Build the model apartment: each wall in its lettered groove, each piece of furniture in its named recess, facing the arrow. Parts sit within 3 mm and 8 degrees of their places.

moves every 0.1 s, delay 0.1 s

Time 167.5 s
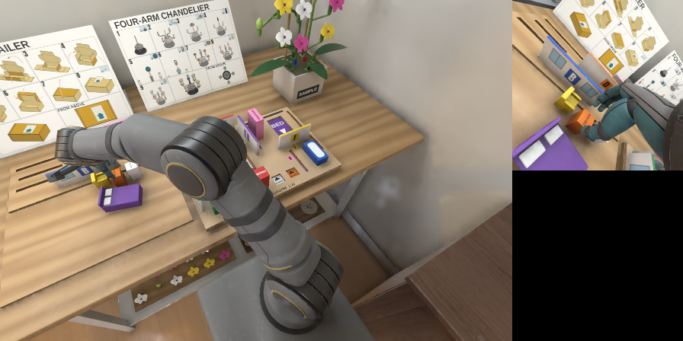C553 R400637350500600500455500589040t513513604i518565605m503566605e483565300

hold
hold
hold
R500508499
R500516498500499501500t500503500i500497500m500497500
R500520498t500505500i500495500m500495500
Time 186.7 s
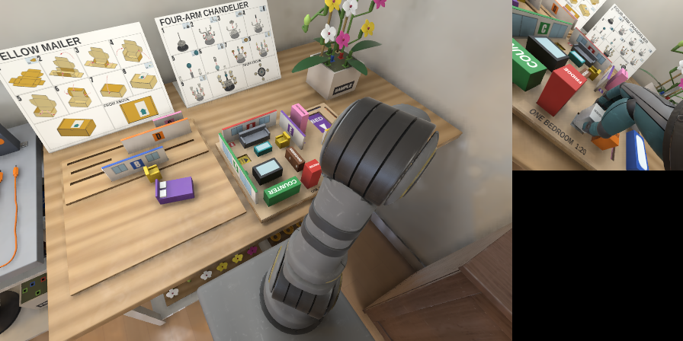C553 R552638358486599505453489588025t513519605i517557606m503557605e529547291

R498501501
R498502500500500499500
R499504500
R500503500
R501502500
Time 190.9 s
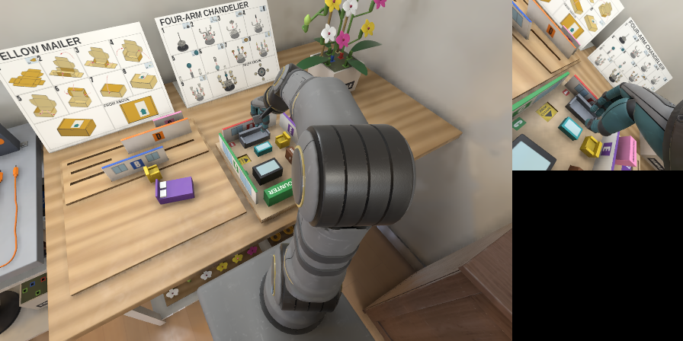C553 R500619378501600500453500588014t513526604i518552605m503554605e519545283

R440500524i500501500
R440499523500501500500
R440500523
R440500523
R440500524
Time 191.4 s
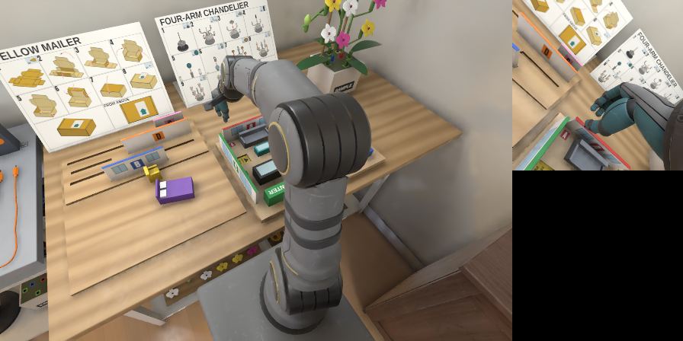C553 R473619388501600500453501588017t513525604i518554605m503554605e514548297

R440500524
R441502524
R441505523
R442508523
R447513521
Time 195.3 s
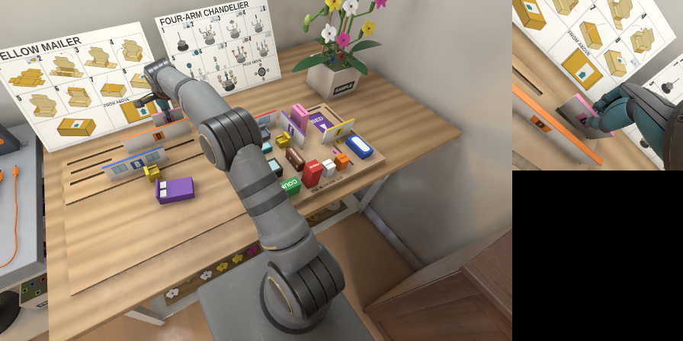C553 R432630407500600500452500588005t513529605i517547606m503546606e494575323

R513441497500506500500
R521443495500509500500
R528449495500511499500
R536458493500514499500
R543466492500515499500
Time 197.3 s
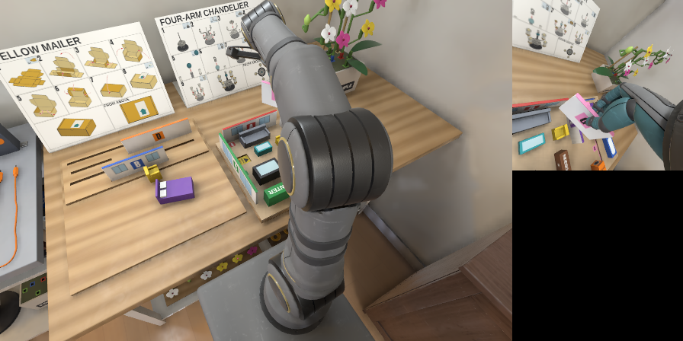C553 R514596388504600498546500589005t513529605i517547606m503546606e517546287

R564500487499519498500
R563502488499519498500
R563506488499519499500
R559512489500519499500
R554519489500518499500
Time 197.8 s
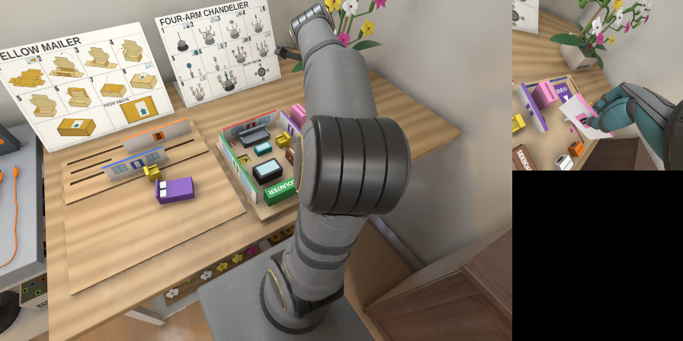C553 R543597382505600496570500572005t513529605i517547606m503546606e520545285

R547527491499515499500
R540534493499513499500
R532543494499511499500
R525550495500509499500
R517552497500507499500
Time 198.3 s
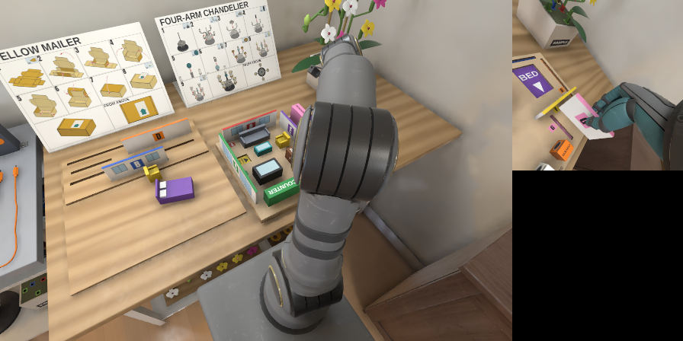C553 R564611377505600493585499552005t513529605i517547606m503546606e520546290

R509549499
R503538500500502500500
R501526500
R501513500
R500505500
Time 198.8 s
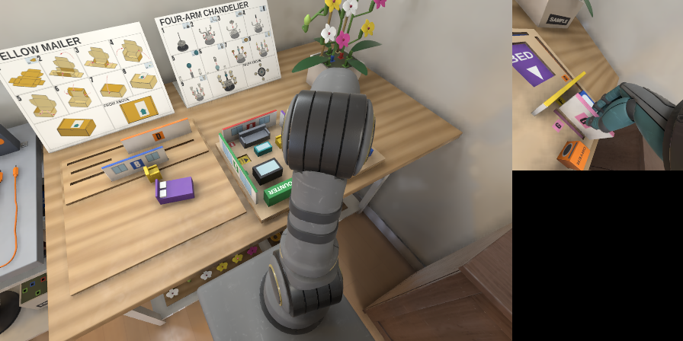C553 R568629376505600493588499548005t513529605i517547606m503546606e519549298

R500501500
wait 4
R499500501
hold
hold
R499501501499497501500
R499502501498495501500t499505498
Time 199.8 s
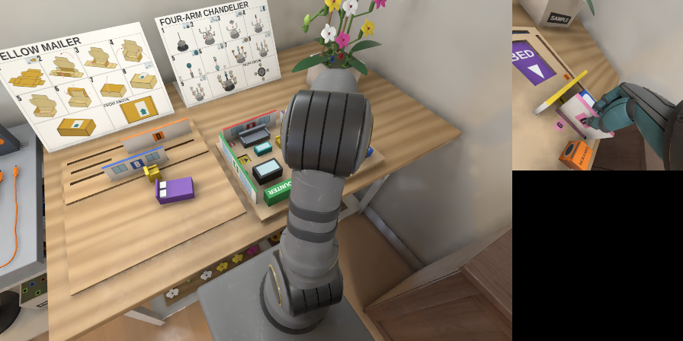C553 R568630376505600493588499548005t513529605i517547606m503546606e518549299

R499502501498495501500
R500501501
hold
hold
hold
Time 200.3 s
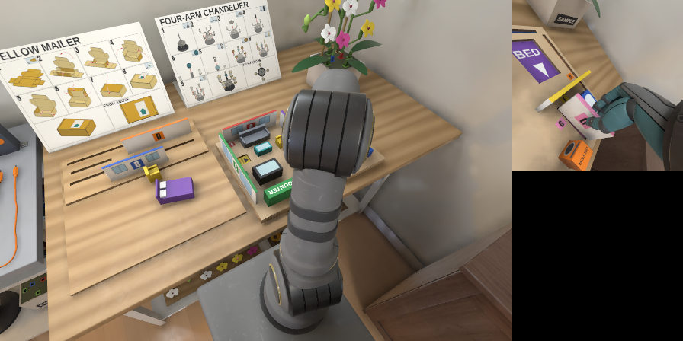C553 R568631377504600491585501552005t512529604i517547605m503546606e519549299

R500500500501500499500
R500501500501500498500
R500502500501501497500
R500502500
R500503500
R500504500
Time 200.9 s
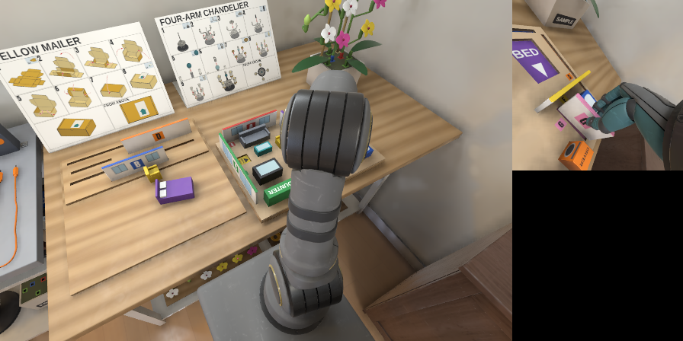C553 R568631377507599492586498551005t512529604i517547605m503546606e518549299

R499504500
R499504501501500500500
R499503501502500501500
R501504500504500502500
R502504498505500503500
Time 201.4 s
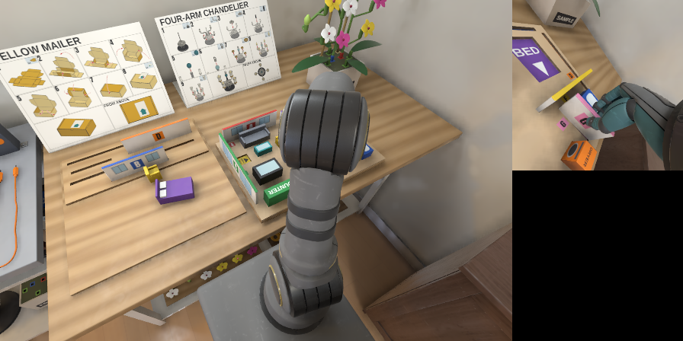C553 R567633376507600493586498551005t512529604i517547605m503546606e518549300

R502504496505500503500
R501503497504500502500
hold
R500501500
hold
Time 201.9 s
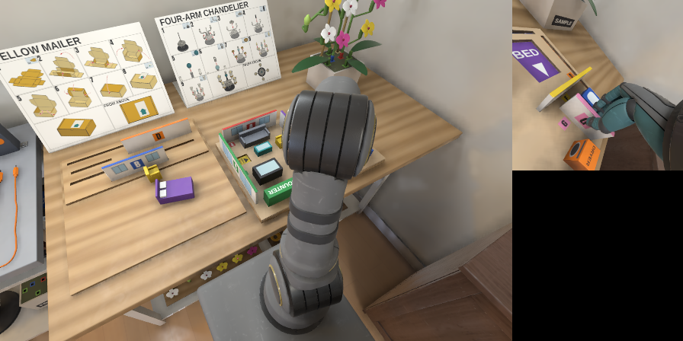C553 R568635376503600500586497551004t512529604i517547605m503546606e519548298

hold
Rt500502500i500499500m500499500
R500499501t500499500i500500501m500499500
Ri500501500m500501500
Rt500498500i500502500m500502500
Rt500498500i500503499m500503500
Rt500497500i500503500m500503500
Rt500497500i500506500m500506500
Rt501499500m500505499
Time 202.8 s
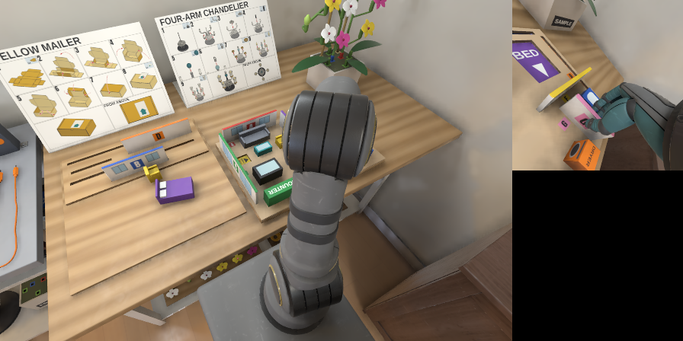C553 R568635376503600500586497551012t512526605i517550606m503550606e519548298

Ri500503500
R500497500
R500488500m501501500
R496476499500499500500t500497500i500503500m501503500
R487464497500497500500t500491500i500508500m500509500
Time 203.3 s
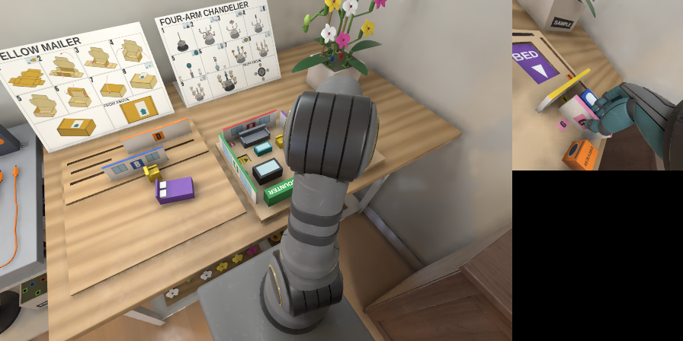C553 R568633376503600500586497551016t513525605i517554606m503554605e519548297

R475461494500495500500t500486500i500514500m500513500
R460469489500491501500t500483500i500517499m500516500
R447482486500487501500t500482500i500518499m500518500
R439492484499484501500
R436498484499481500500t500492500
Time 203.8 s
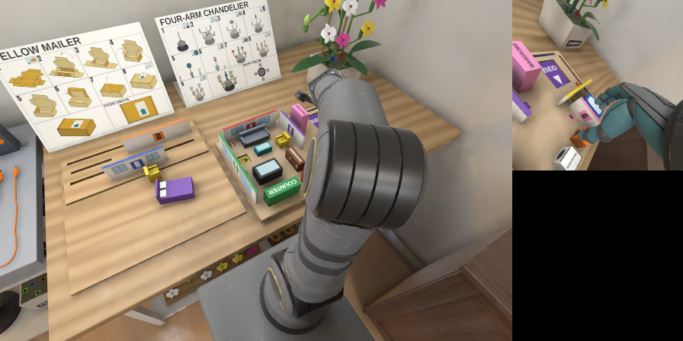C553 R555620372502600501580498559052t513507605i517573605m503572605e522545282

R436500483499480500500
R436501483500479501500
R435500483499480501500
R435500484499479501500
R435500484499479501500
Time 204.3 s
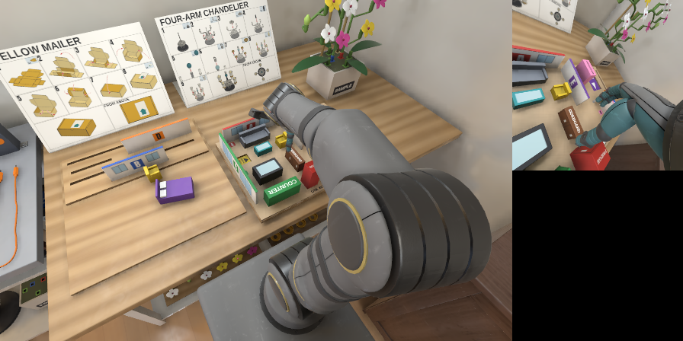C553 R524619364502600501557498582068t512499605i517579605m503579605e526545269

R435501483499479501500
R435501483499480501500
R435500484499480501500
R436500484499480501500
R436500484499479501500
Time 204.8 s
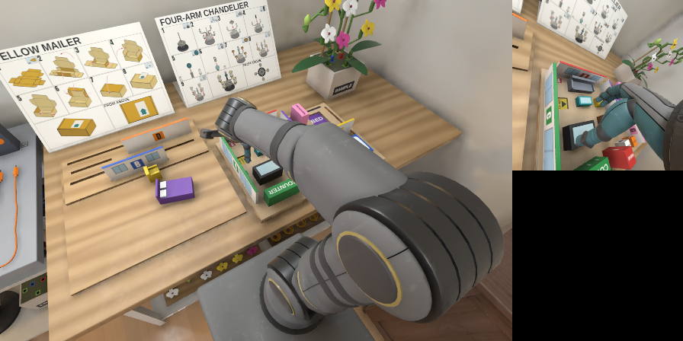C553 R495619357502600501528499596068t512499605i517579605m503579605e528546267

R436500483499479501500
R435501484499479501500
R435503484500479501500
R436507484500480501500
R439513484499483501500
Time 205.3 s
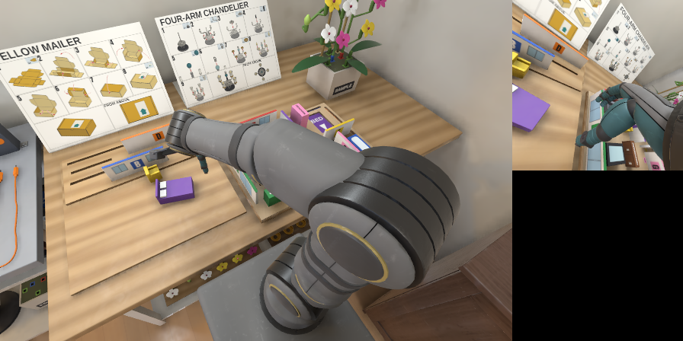C553 R466620349501600501496499600068t513499605i517579605m503579605e524545272

R444519486499486501500
R455527489499490501500
R467531492500493501500
R482529496
R492523498
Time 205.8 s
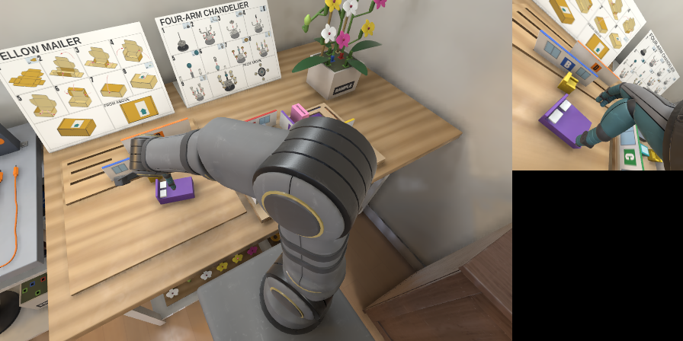C553 R445630343501600500478500598068t513499605i517579605m503579605e512545281

R498513500
hold
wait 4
R501500501
hold
hold
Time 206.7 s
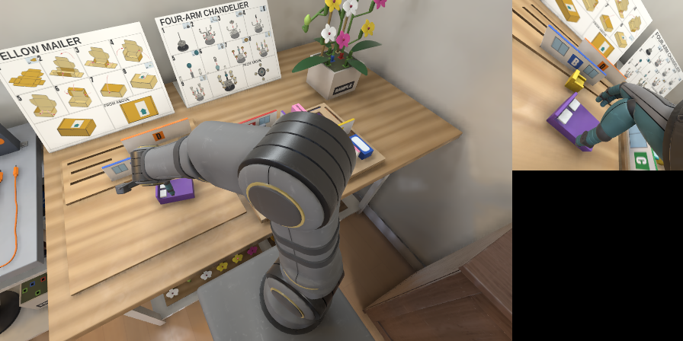C553 R443635343500600500478500597068t513499605i517579605m503579605e509546284

R500507500
R500515499
R500523499
R500525500t500501499i500496500m500497500
R500522500t500503499i500493500m500495500
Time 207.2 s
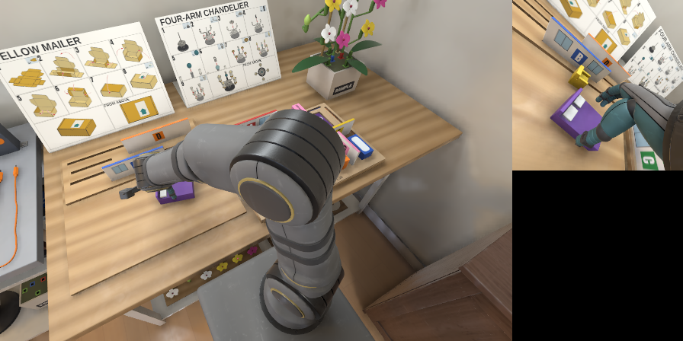C553 R443640343500600500478500597067t513499605i517579605m503579605e507547285

R500517501t500504500m500495500
Rt500506500i500493500m500495500
R501504501t500506500i500494500m500495500
Rt500502500i500498500m500495500
Rt500499500i500500501m500495500
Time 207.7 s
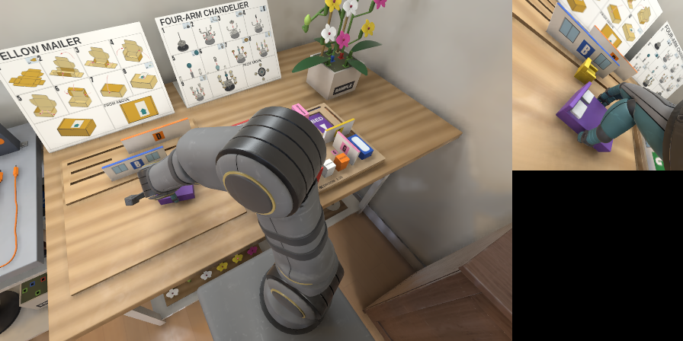C553 R443646343500600500478500597055t513504604i517571605m503572605e503548288

Rt500505500i500497500m500499500
R500498500t500512500i500493500m500499500
R501489500t501518499i500490499m500498499
R501477501m500496499
R505461504500501500500i500490499m500495499
R509450506500503500500
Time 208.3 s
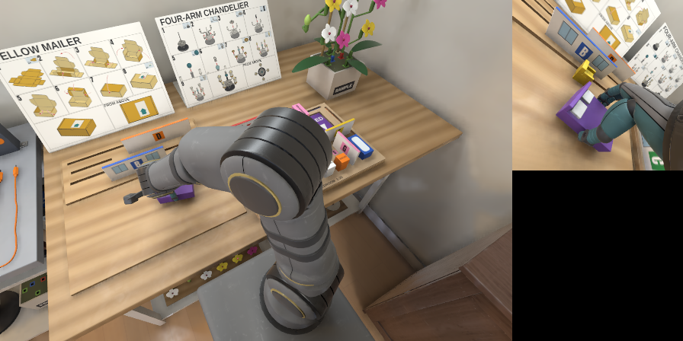C553 R448645344500600500476500597054t513505604i517571605m503572605e511548288

R515447510500506500500
R521451513500508500500
R529459519500510500500
R537466524501513500500
R545474529501515499500
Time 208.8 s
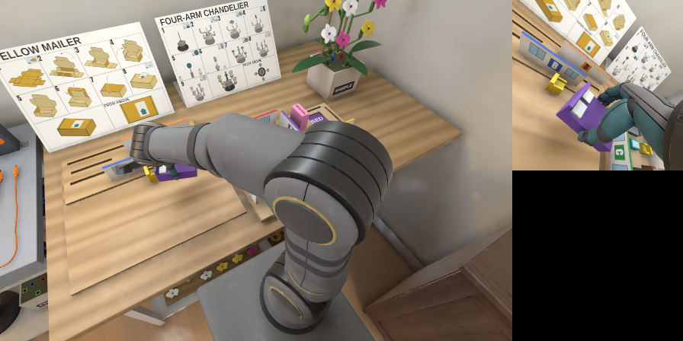C553 R450622347500600500486500599053t513505604i518571605m503572605e516545279

R550482532501517499500
R554490534501517499500
R556495536501518499500
R556498536501518499500
R556500536501518499500
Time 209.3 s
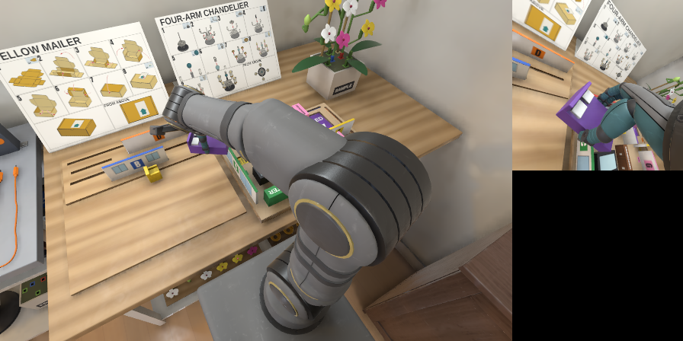C553 R472614361501600502511498599053t513505604i518571605m503572605e520545276

R556500536501518499500
R556500536501518499500
R556500536501518498500
R556500536501518498500
R556499536501518499500
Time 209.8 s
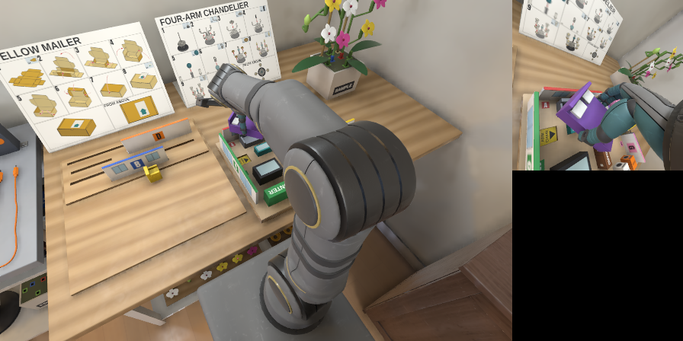C553 R498614377503600502538497592053t513505604i518571605m503572605e518545281

R556499536501518499500
R555500536501517499500
R555500535500517498500
R555500535500518498500
R556499535501518499500
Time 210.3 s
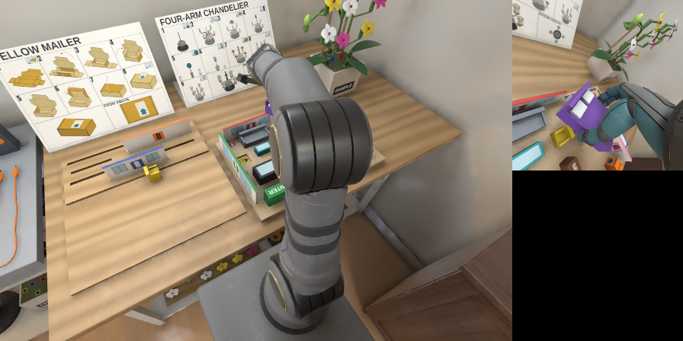C553 R523614392505600501562496578053t513505604i518571605m503572605e515547294

R555500536501518499500
R554501534501517499500
R547509531500515498500
R541518526501513498500
R531534520501511499500
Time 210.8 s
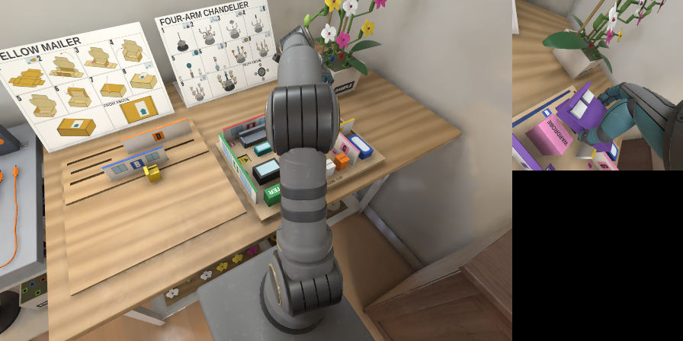C553 R551616410507600500580495560053t513505604i518571605m503572605e520557315

R523545515501509499500
R513552509500506500500
R507549505500504499500
R503539502
R501526501
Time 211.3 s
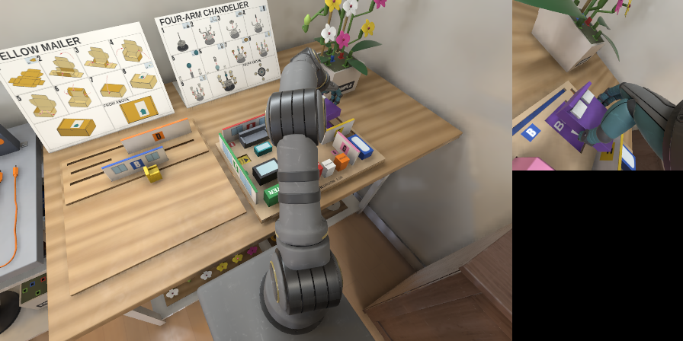C553 R561634416508600499587494549053t513505604i518571605m503572605e520568327

R500513501
hold
hold
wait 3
R499500499
hold
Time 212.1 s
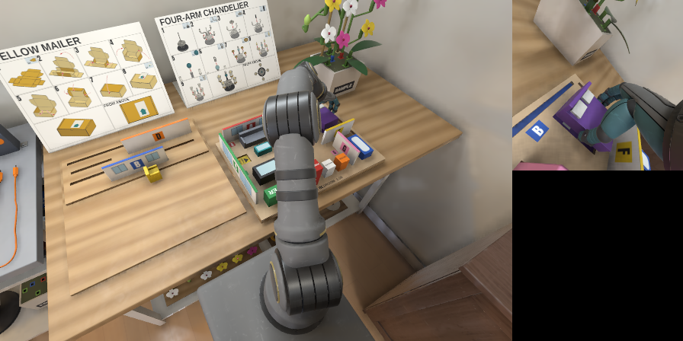C553 R561642417508600499587493549053t513505604i518571605m503572605e519571329

hold
R500499500
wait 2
R500500499
R501501499501501501500
R501502499
R500503499
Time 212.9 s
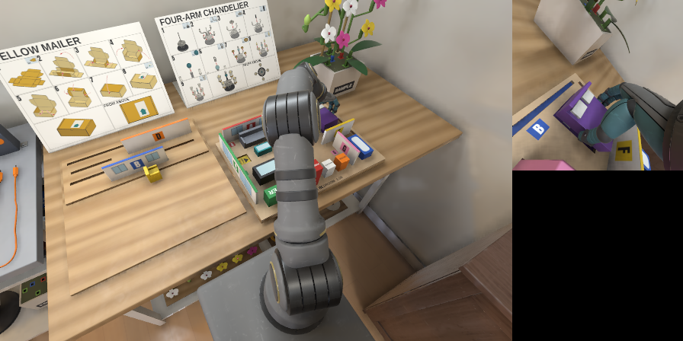C553 R561642416508600499587493549053t513505604i518571605m503572605e519570329

R499503500500501501500
R498502501
R498502501
R499503500500500502500
R501505500500500504500
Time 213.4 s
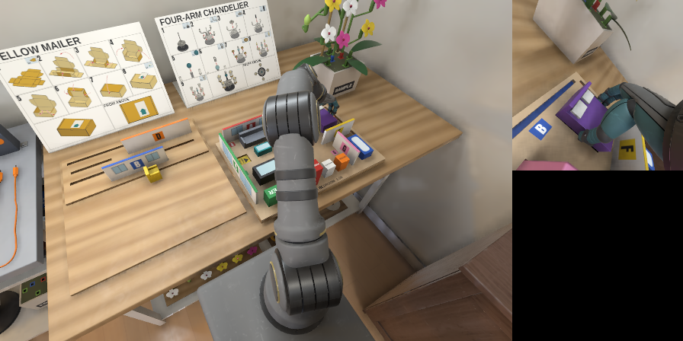C553 R560643416507600500588494547053t513505604i518571605m503572605e519571329

R502505500501500506500
R502505500501500506500
hold
hold
hold
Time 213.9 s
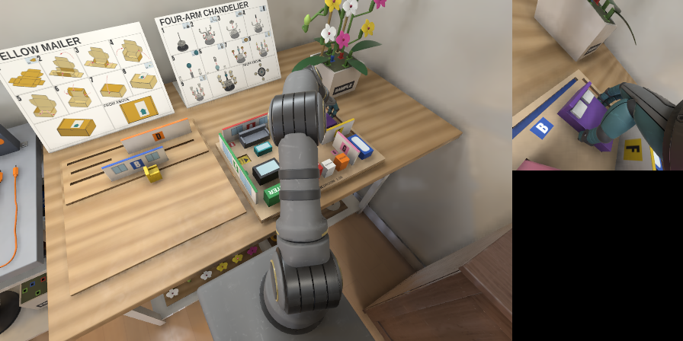C553 R557645413500600500589500546053t513505604i518571605m503572605e517570327

hold
hold
R500500500
hold
R500501500
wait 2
R500500500t501508500i499494500m500497500
Rt500501500i500499500m500499500
Rt500499500i500501500m500501500
Rt500499500i500502500m500502500
Rt500498500i500502500m500503500
R500499500t500498500i500503500m500503500
Rt500496500i500505500m500505500
R500499500t500497500
hold
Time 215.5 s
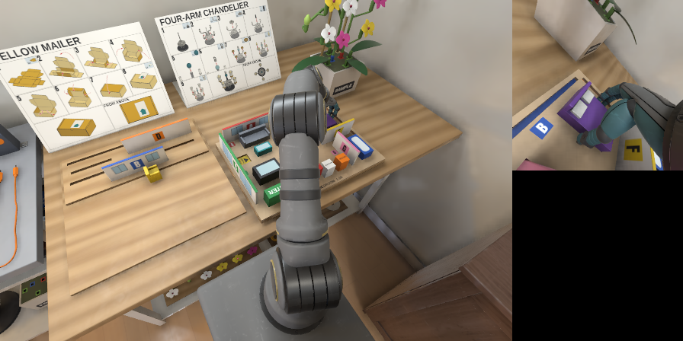C553 R561645416500600500588500547063t513501604i518576605m503577605e522571330

R500495500
R500485500
R498470499500499500500
R495455498500497500500t500501500
R488447496500494500500t500507500i500494500m500494500
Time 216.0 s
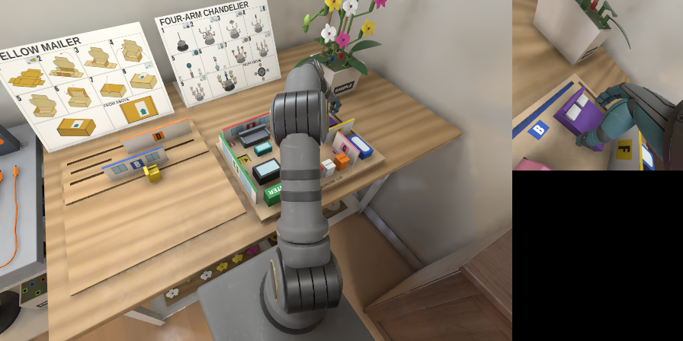C553 R560639416500600501588500548066t513500604i518578605m503578605e522569328

R480448493500492500500t500513500i500488500m500488500
R470459489500489500500t500513500i500488500m500488500
R460473486500487500500t500512500i500488500m500488500
R451486483499484500500t500511500i500488500m500488500
R444494480499482500500t500510500i500489500m500489500
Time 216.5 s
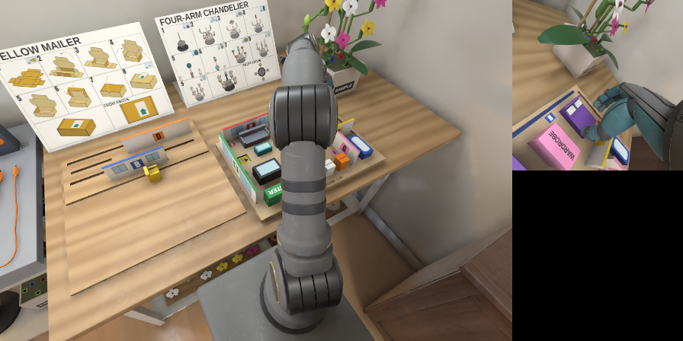C553 R545620409500600501580500559036t513515604i517563605m503564605e516558316

R441498479499480500500t500508500i500495500m500495500
R439500478500479500500t500503500i500497500m500496500
R439500479500479500500m501500500
R439500479500479500500t500502499i500496499m500498499
R440500479499480500500t500501500i500499500m500499500
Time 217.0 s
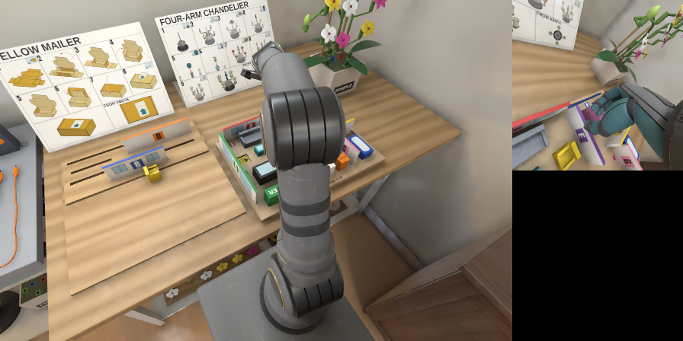C553 R518619400500600501558499581020t513523604i517555605m504556605e512551302

R440500478499480501500t500503500i500498500m500499500
R440500478499480501500t501507499i500496499m500498500
R440500479500479500500t500500501i500501500m500500501
R439500479500479500500t500498500m500500501
R439500479500479500500m500501500
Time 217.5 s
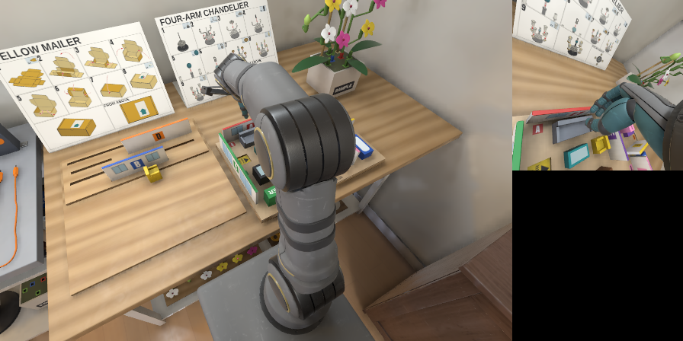C553 R491619390500600500530500595014t513526604i517552605m503554605e511548294

R439500478499480500500
R440500479499480500500
R439500479500479501500
R440500479500479501500
R439500479500479501500
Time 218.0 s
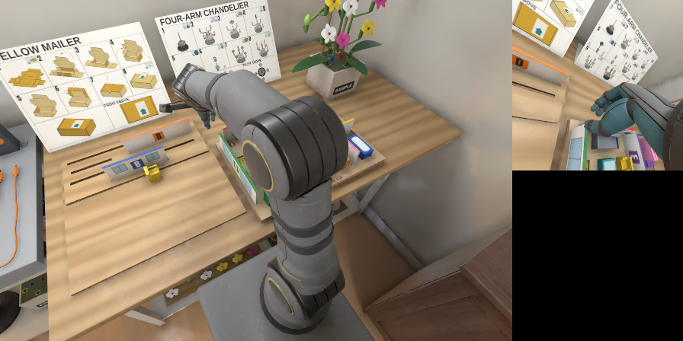C553 R464619381500600500498500600018t513524604i517554605m503555605e509548292

R440500479499480500500
R440501479500480500500
R439501479500480500500
R440503479500481501500
R440506479500484501500
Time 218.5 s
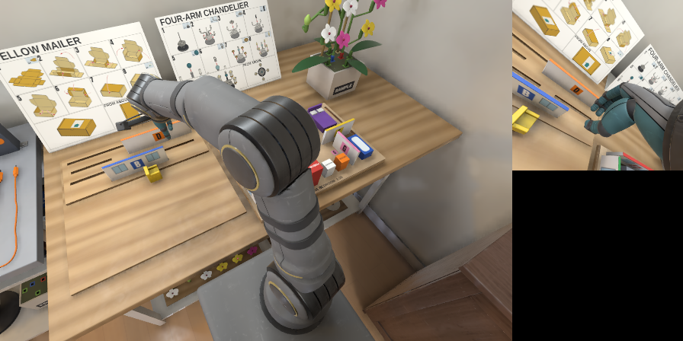C553 R436619371501600500467500595018t513524604i517554605m503555605e503550295

R444512480500488501500
R450518482500492500500
R463521487
R478521493500498500500
R491516497
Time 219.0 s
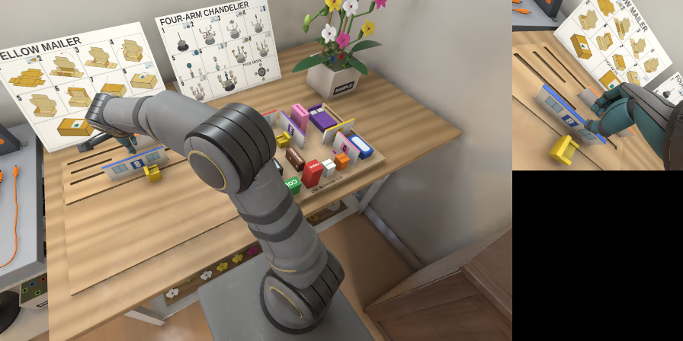C553 R418627364501600500452500588018t513524604i517554605m503555605e497557301

R498509500
hold
hold
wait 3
R502499501
hold
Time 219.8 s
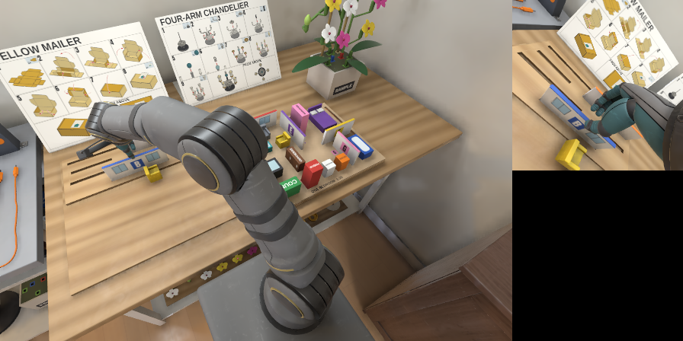C553 R417630363500600500452500588018t513524604i517554605m503555605e495558302

hold
R501499501
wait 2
R500508499
R499516499t500502500i500498500m500497500
R500520499t500504500i500496500m500495500
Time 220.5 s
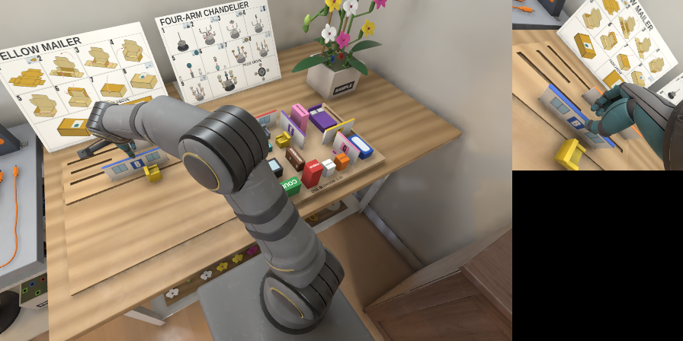C553 R417630364500600500452500588018t513524604i517554605m503555605e495558302

R500517500500500501500i500496500
R501510500t500504500i500495500m500495500
Rt500503500i500495500m500495500
Rt500503500i500495500m500495500
Rt500503500i500495500m500495500
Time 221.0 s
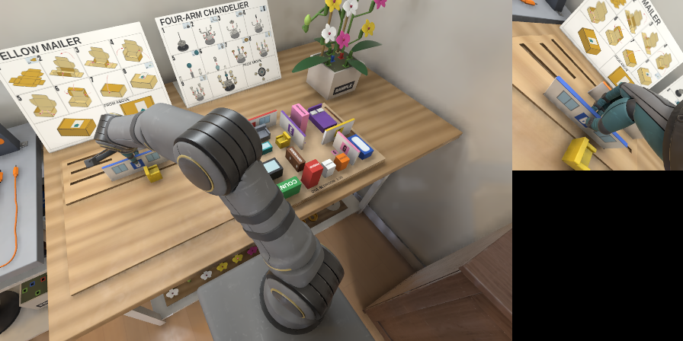C553 R417637363500600500452500588007t513528604i517548605m503548605e493559302

Rt500499500m500499500
Rt500504499i500498499m500499499
Rt500506498
Rt500508498i500497499m500498499
R500493500
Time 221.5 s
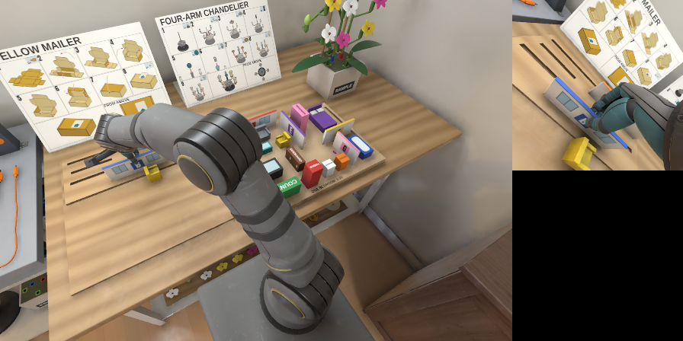C553 R417637363500600500452500588005t513528604i518546605m503546605e493559302

R501484501t501506499m500497499
R502469501
R505457502
R510449505
R516449508
